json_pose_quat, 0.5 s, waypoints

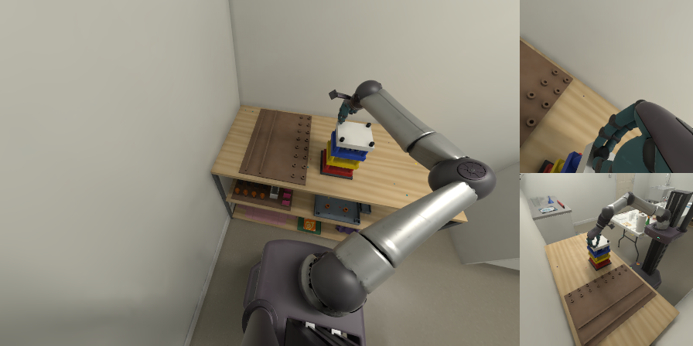R 733 -69 261, 3 -3 -100, 100 -6 3, 10, tips 15 32 124, 24 56 125, 6 58 125, -10 43 56, -22 41 51. Base. Camera 12 167 800, 54 12 -84, 21 -98 0
{"arm": {"position": [0.733, -0.069, 0.261], "rotation": [0.021, 0.729, 0.684, -0.001], "gripper": 0.010, "thumb": [0.015, 0.032, 0.124], "index": [0.024, 0.056, 0.125], "middle": [0.006, 0.058, 0.125], "ring": [-0.010, 0.043, 0.056], "little": [-0.022, 0.041, 0.051]}, "base": [0.000, 0.000, 0.000]}

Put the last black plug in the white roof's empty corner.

{"arm": {"position": [0.730, -0.063, 0.299], "gripper": 0.046, "thumb": [0.015, 0.015, 0.124], "index": [0.024, 0.077, 0.125], "middle": [0.006, 0.078, 0.125], "ring": [-0.010, 0.041, 0.060], "little": [-0.022, 0.041, 0.054]}}
